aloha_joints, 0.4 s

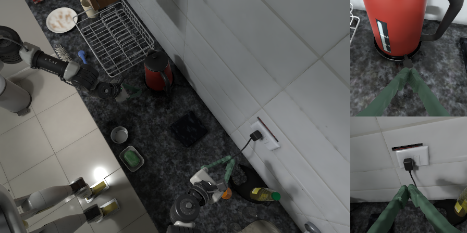R joints 94 44 -67 92 -39 -39 -80, 819 -278 371, 89 13 -45, 13 -99 -3, 0. L joints 105 35 -110 91 -43 -32 -45, 711 254 112, 60 -2 -80, -5 -100 -1, 0. Torso joints 535. Camera 620 -230 1132, 17 25 -95, 83 -56 0
[1.826, 0.609, -1.920, 1.582, -0.744, -0.562, -0.791, 0.00, 1.639, 0.761, -1.163, 1.602, -0.688, -0.683, -1.390, 0.00, 0.535]

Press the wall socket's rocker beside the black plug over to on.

[1.825, 0.613, -1.923, 1.586, -0.736, -0.560, -0.802, 0.00, 1.623, 0.624, -1.245, 1.294, -0.437, -0.675, -1.569, 0.00, 0.535]
